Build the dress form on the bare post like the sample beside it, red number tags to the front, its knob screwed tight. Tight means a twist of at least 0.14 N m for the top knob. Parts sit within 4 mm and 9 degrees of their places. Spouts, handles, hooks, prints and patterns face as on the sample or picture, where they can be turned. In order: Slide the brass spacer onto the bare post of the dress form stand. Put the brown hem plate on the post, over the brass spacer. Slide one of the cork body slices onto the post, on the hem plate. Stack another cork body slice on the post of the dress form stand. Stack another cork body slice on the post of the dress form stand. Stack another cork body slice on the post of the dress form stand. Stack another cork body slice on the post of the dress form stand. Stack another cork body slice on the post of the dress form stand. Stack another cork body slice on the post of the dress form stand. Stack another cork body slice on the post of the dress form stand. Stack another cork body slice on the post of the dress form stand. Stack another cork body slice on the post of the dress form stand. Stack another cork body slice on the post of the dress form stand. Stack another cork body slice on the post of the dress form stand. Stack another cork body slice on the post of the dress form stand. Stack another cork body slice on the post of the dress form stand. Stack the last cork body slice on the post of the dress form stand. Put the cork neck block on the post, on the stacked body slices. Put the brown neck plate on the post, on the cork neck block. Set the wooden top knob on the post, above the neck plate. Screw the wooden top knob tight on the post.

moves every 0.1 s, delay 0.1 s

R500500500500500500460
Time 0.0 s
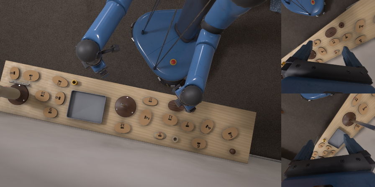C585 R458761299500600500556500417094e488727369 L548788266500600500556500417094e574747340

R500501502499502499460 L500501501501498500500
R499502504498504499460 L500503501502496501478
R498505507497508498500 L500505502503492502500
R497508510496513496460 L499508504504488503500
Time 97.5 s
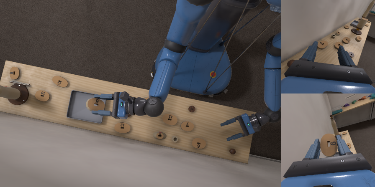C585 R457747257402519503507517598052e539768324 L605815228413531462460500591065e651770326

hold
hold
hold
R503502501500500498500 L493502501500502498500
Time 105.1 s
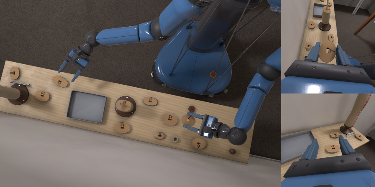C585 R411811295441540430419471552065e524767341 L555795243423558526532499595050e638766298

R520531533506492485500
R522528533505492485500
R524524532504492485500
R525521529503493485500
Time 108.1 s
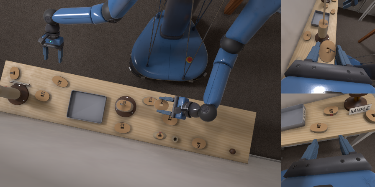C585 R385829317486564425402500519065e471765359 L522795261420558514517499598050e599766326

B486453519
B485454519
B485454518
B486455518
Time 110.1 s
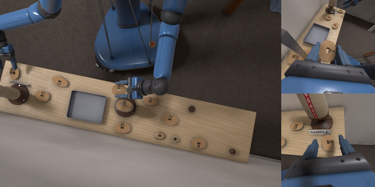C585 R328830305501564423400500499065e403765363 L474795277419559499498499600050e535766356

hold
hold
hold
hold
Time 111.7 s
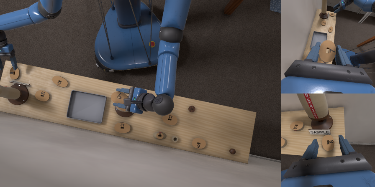C585 R329830305501564423400500499065e403765363 L478761264424564515519500598050e532753331

L504501489
hold
L500500501
hold
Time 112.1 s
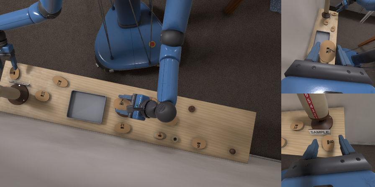C585 R329830305501564423400500499065e403765363 L480762259425564514518500598050e533750326

L500501500
L499504501500501499500
R500501499 L498508502
R501505496 L498511502500501500500
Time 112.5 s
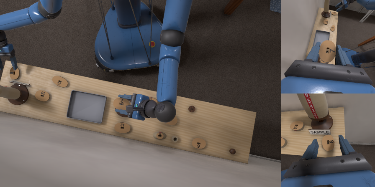C585 R329830305501564423400500499065e403765363 L480763259425565515519500598050e533750326

R502510492 L499514501
R502516489500499500500 L500517500
R502520488 L500520500
R502519492 L500521500
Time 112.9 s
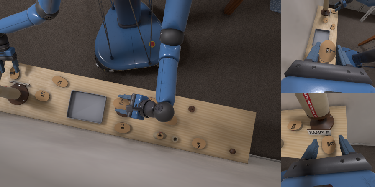C585 R329834302501564423400500499065e401764361 L479769260425564515520500598050e532751328

R501516497 L500524500
R500512500 L501533500
R500508501500500500468 L501542500
L500547500
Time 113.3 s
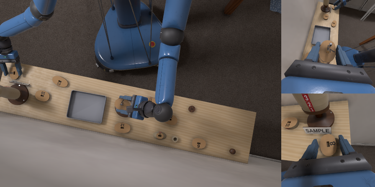C585 R330842300501564423400500498065e396762359 L479783260425564515520500598050e533753330

R500501500 L500546500
L500538500
L501528500
L501518500
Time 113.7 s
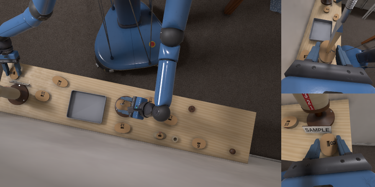C585 R330843300502564423400500498050e395762359 L479801260425564515520500598050e533753330

L500511501500500500515
hold
L500501500
hold
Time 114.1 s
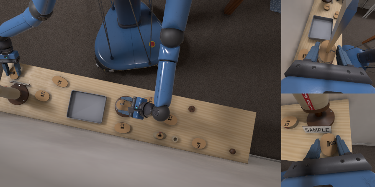C585 R330843300502564423400500498050e395762359 L479806260425564515520500598053e533752329

hold
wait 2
R500494500 L507495499
R500488500 L514489498
R505482498500499501500 L521487500500498501500
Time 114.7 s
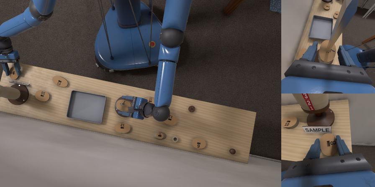C585 R330842300501564423400500498050e396762359 L480805260425564515520500598065e533752329

R513478496499497503500 L524489505500496502500
R524477491498495506500 L523496514499493505500
R534480487497494508500 L519505523499490507500
R539482485496493510500 L517511530500487508500
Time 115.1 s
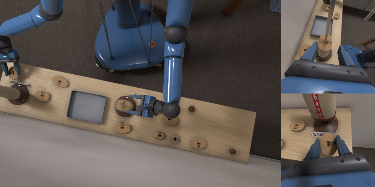C585 R335833298501564423400495494050e407766361 L490801262422562510514501599065e538757336

R541482484495492510500 L516513534499485509500
R542482484495492510500 L517514535499485510500
R541482484496492510500 L518514534499485510500
R539483485496492509500 L518514534499485510500
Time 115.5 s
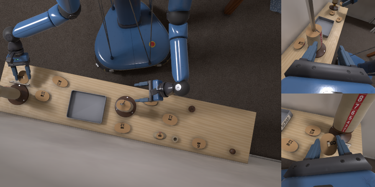C585 R351826292501560420403482485050e425770365 L496806274415553494495503600065e541767360

R535485486496493509500 L518514534499485510500
R526489490497494507500 L517513532499486509500
R517493493498496504500 L516512529499488508500
R508496497 L512509522500491507500
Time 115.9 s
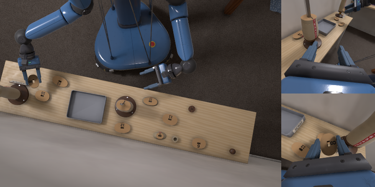C585 R368819286502555417409466476050e437770370 L505812291412538471469502595065e539770384

R502499499 L508506514500493505500
L504503507
hold
hold
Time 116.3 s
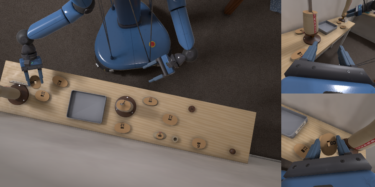C585 R370818285503554416410465475050e438770371 L509815298413531461459500591065e536769392

hold
hold
B500502499
B501506494
B501513487
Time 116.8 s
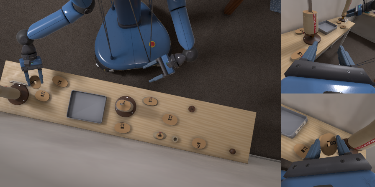C585 R370818285503554416410465475050e438770371 L509815298413531461459500591065e536769392

R502499500 B502520479
B503526473
B504532467
B504538461
